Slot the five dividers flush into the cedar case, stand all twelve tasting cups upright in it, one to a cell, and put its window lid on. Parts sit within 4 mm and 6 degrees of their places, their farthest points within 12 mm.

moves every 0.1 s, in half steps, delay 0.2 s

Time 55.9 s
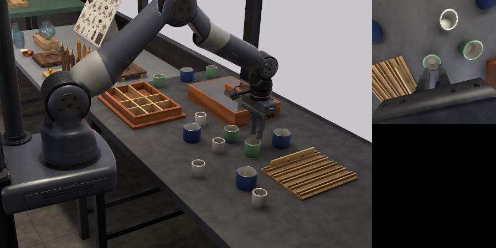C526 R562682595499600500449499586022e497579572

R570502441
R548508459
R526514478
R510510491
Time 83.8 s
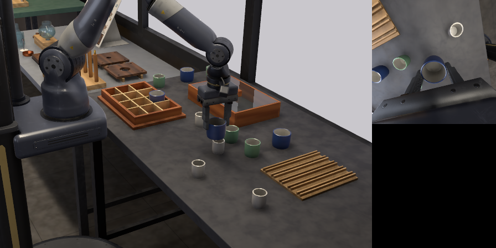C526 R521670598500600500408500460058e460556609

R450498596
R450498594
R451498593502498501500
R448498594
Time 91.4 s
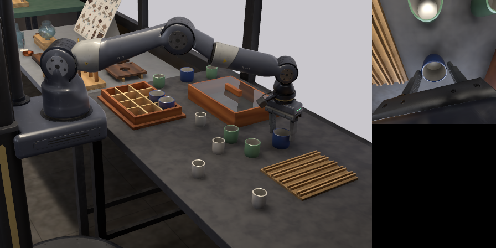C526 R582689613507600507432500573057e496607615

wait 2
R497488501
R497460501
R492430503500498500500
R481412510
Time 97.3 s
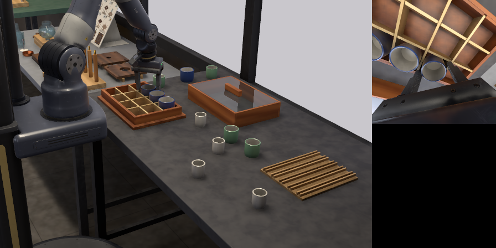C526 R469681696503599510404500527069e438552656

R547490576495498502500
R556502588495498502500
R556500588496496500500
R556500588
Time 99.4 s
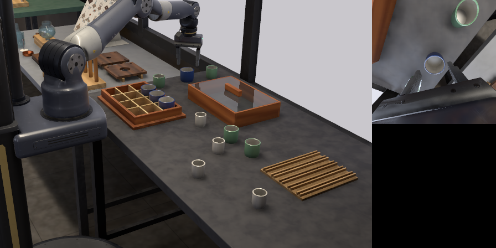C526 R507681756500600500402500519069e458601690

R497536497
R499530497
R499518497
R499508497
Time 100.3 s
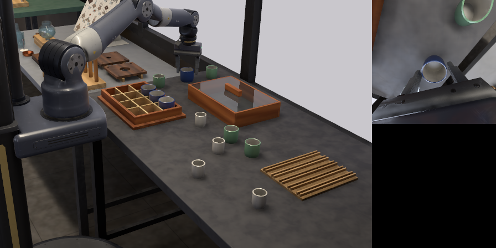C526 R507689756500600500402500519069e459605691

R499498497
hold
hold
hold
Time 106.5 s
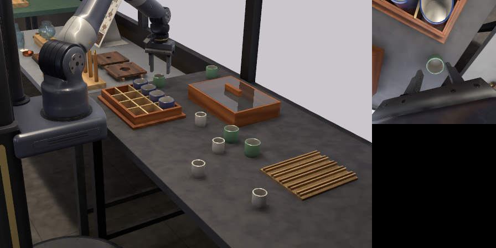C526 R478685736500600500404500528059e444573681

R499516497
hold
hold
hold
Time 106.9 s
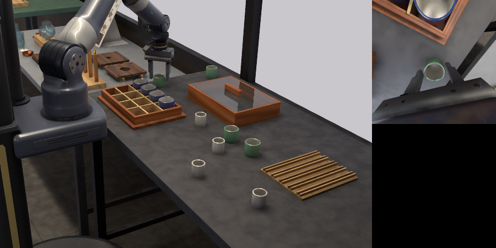C526 R478690737500600500404500528059e445575682

R501498498500500500480
hold
hold
hold
hold
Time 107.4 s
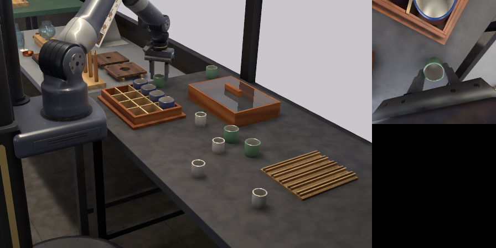C526 R478690737500600500404500528047e445576682

hold
R499490497
R499468497502500501490
R499444497
R501424496
R492420488500502500500
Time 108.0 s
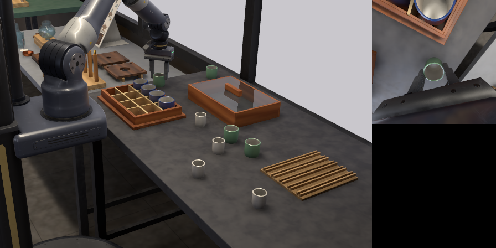C526 R478684737500600500404500528047e444572680

R471434465
R448458441500504500500
R434480423500506500500
R428492416497506501500
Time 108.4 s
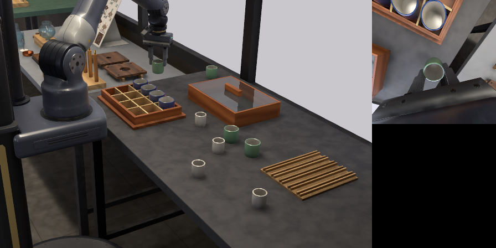C526 R472670730500600501404500529047e438561671

R425496413497506501500
R427498413500506500500
R428500416500506500500
R440504429499504502500
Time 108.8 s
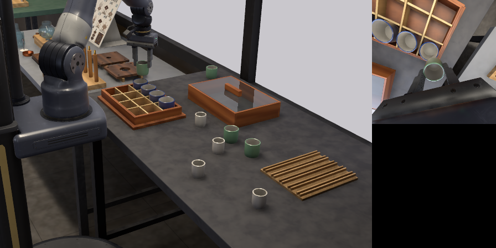C526 R458669714500600500406500533047e428551659

R464516456
R483522478
R493514491
hold
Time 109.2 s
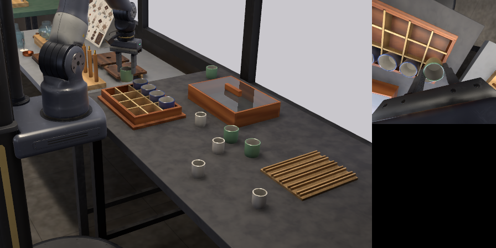C526 R447672702500600500407500536047e425548655

R501498498
hold
hold
hold
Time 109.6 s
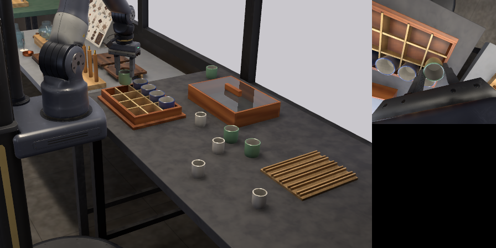C526 R447673702500600500407500536047e425548655

R501504498
R502520501
R502536501
R502546501
R501546498
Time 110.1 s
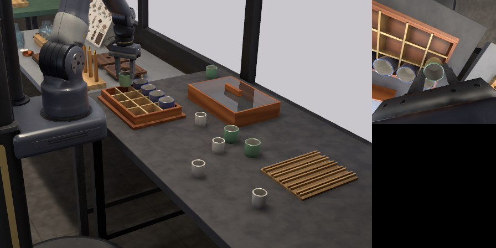C526 R447679702500600500407500536047e426550658

R499540497
R499526497
R501512498
hold
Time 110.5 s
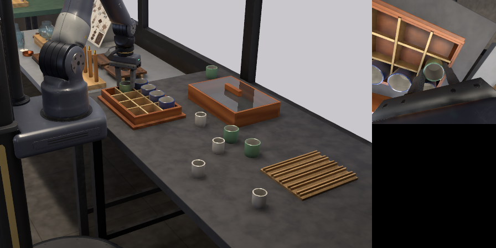C526 R447686702500600500407500536047e429554665

hold
R501500498500502500512
hold
hold
hold
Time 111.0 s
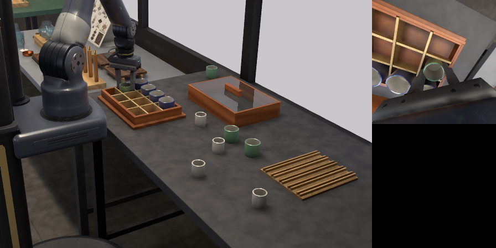C526 R447686702500600500407500536054e429554665

R499496497
R499476497
R502450501
R527452519505506498500
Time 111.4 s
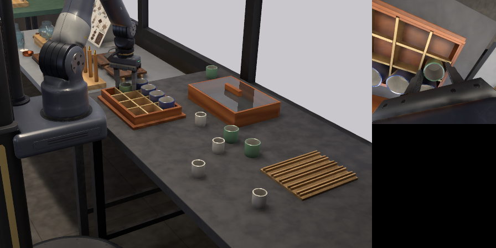C526 R447683702500600500407500536059e429553664

R561474543508514497500
R582494560510518495500
R589500565511520494500
R589498565514520492500
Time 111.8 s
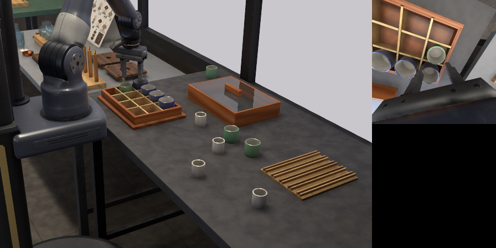C526 R458678710502600504410500544059e431553662

R589498565514520492500
R589498565512520492500
R589498565512520492500
R589498565512520492500
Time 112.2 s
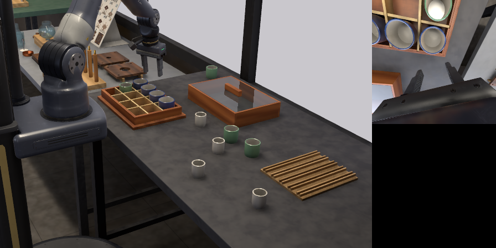C526 R479678726510599513419500559059e439560668

R589498563510520491500
R589498563510520491500
R589498565511520489500
R587498562511520489500
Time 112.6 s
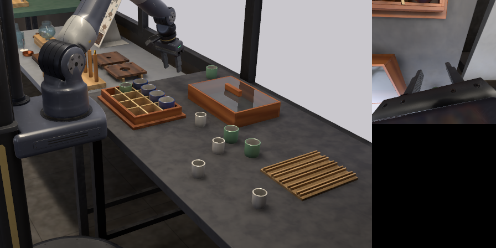C526 R499678741518597518429500570059e447569675

R587498562511520489500
R590498561509520488500
R589496563509520488500
R587496562509520488500
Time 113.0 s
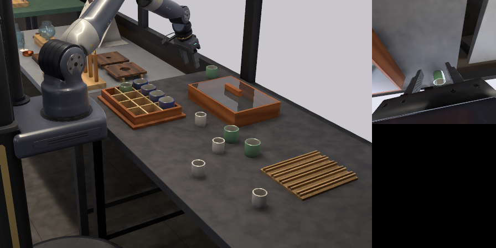C526 R516678753527594520439500579059e455583682

R581498555509518488500
R559504540506514491500
R536510523504508495500
R515508510503504497500
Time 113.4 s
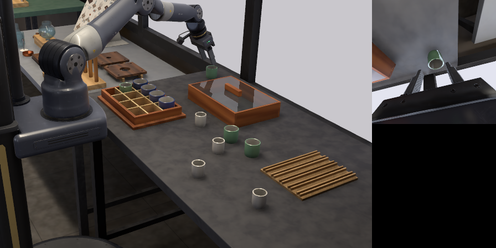C526 R533678764536591521450500587059e461603688

hold
R498498499501500498500
hold
hold
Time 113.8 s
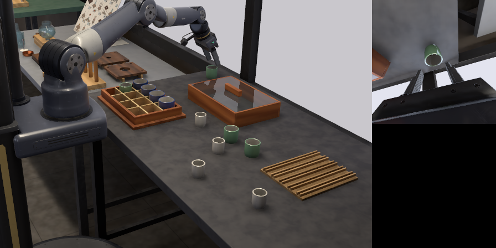C526 R535679766538590521451500587059e462607689

hold
R499502497
R496516500
R493530502
R496534500
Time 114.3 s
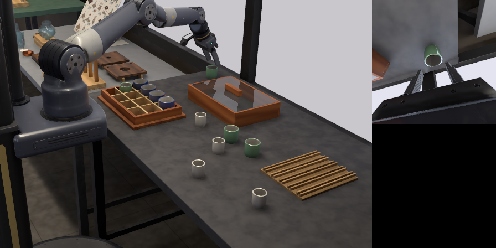C526 R535681766538590521451500587059e462608689

R499530497
R499518497
R499508497
hold
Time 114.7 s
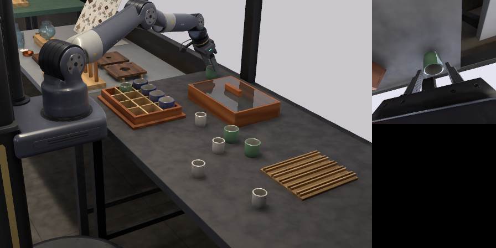C526 R534688767538590521451500587059e462611690

hold
hold
R499496497500500500480
hold
hold
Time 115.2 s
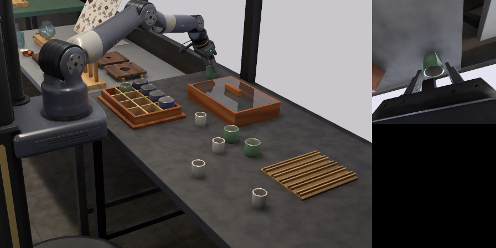C526 R534688767538590521451500587059e462612690

hold
hold
R500498496500500500492
R500488496
R499460497
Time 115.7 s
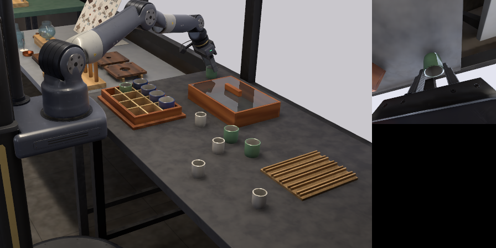C526 R534688767538590521451500587046e462612690

R496432494
R487414484500502500500
R470418467500506500500
R448442445500510500500
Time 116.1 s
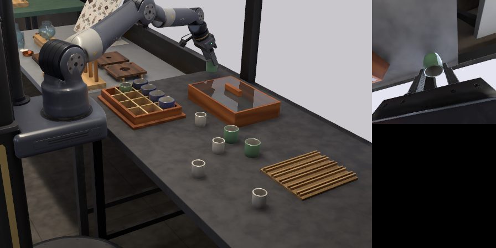C526 R532674765538590520452500588046e460602689

R431470428500514500500
R424486419500516500500
R422496418499514502500
R424500419499514502500
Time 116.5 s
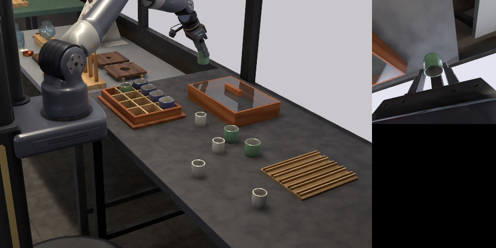C526 R518668750541590517461500592046e451578680

R425500417499516502500
R423500416499516502500
R422500418500516500500
R422500418500516500500
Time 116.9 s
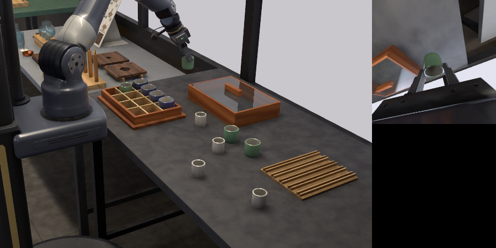C526 R503668735542590513471500596046e442564672

R422498418497514501500
R423498416497516501500
R424500419499516502500
R422500418499516502500
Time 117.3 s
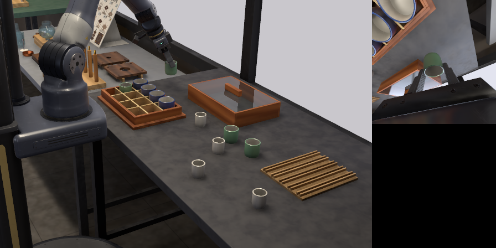C526 R487668718543590508482500598046e432554663

R424498421500514500500
R422498418500516500500
R426500420499516502500
R428502425499514502500
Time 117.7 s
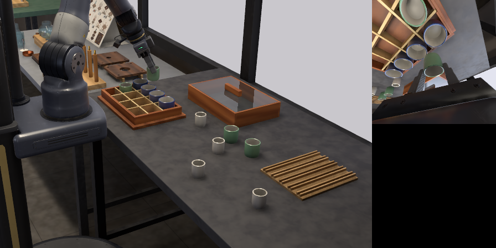C526 R470668701544590503493500600046e423547654

R439510435499512502500
R462520459500508500500
R486524482
R496516494
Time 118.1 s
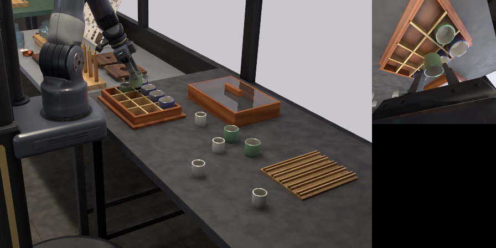C526 R457670688544590500501499600046e418544649

hold
hold
hold
hold
R501504498
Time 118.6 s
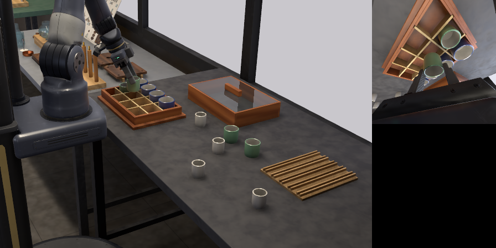C526 R457672687544590500502500600046e418545650

R503518499
R503534497499502502500
R503544499
R501546498500500500500
R499540497
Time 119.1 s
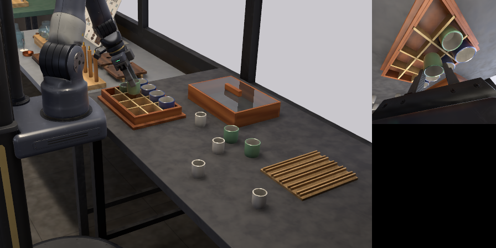C526 R457679687543590499503500600046e421548657

R499528497
hold
R501502498
hold
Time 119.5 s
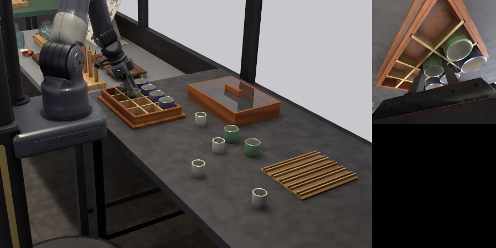C526 R457685687544590499502500600046e423552664

hold
R501500498500500500513
hold
R501498498
hold
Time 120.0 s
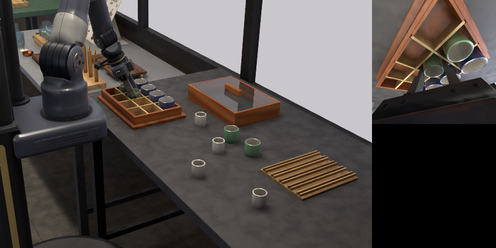C526 R457685687544590499502500600058e423552664

R501486498
R501462498
R513450488499500502500
R544468464500502506500
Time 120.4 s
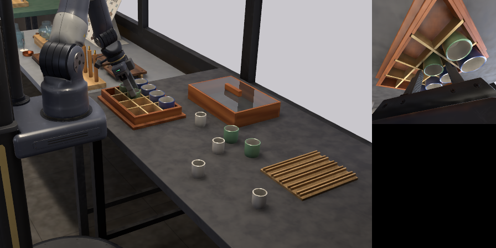C526 R457681687544590499502500600059e422550660

R574490443500502511500
R586500433501502513500
R587500431501502513500
R588500429499502513500
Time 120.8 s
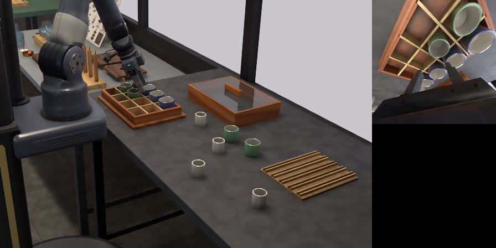C526 R470678677537593499503500600059e428546649

R587500431500500511500
R587500431500500511500
R587500431499502513500
R587500431499502513500
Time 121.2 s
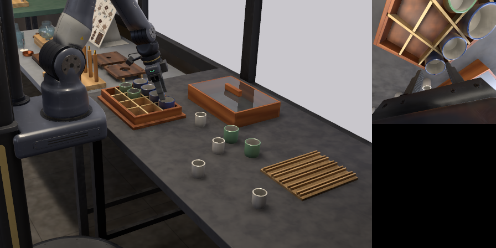C526 R491678660526596499505500600059e439547641

R587500431499500513500
R585500430499500513500
R585500430499502513500
R585500430500502511500
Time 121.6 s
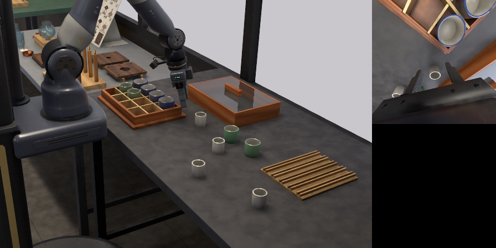C526 R507678647517598499506500600059e451551633

R585500432500502511500
R585500432499502513500
R584500434499500513500
R579500436500500511500
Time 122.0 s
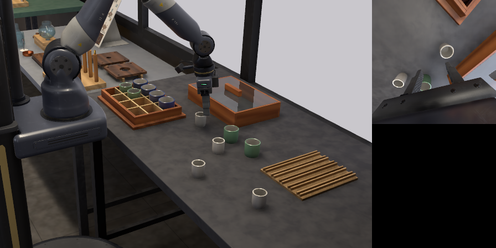C526 R526678633508600500507500600059e464558626

R567504444501502509500
R545512462500502506500
R525514480
hold
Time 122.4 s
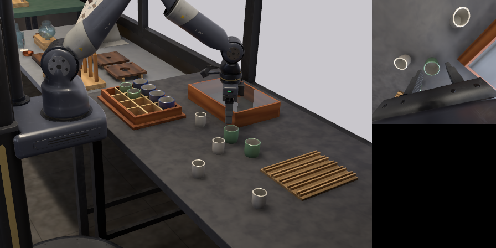C526 R541680621500600500508500600059e474568620

hold
R498498499500500500500
hold
hold
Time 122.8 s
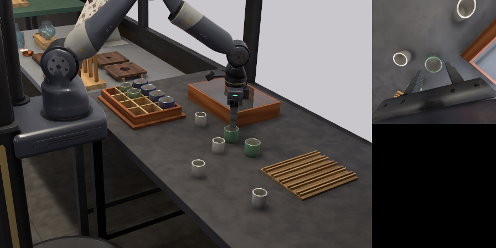C526 R541680620500600500508500600059e476569620

hold
R496506500
R496522499
R494536498
R496540499
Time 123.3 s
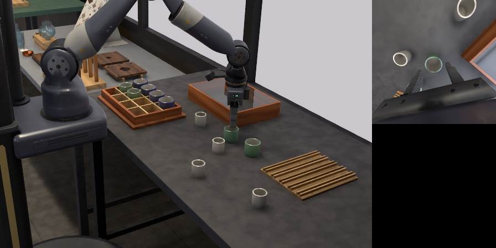C526 R541682620500600500508500600059e477570620

R498532499
R498518499
R498506499
R498502499
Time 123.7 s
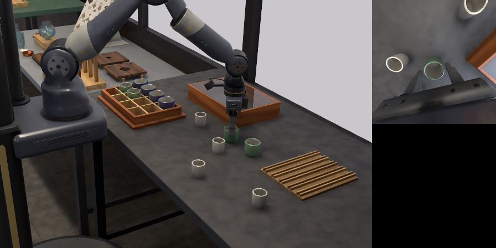C526 R541689620500600500508500600059e479573620

hold
hold
R498498499500500500480
hold
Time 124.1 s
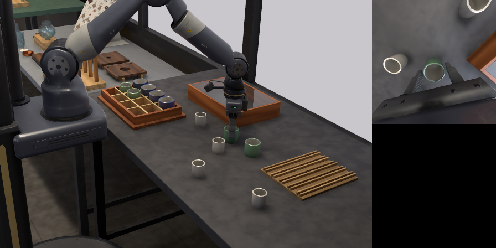C526 R541690620500600500508500600059e480574620

hold
hold
R498496499
R498474499
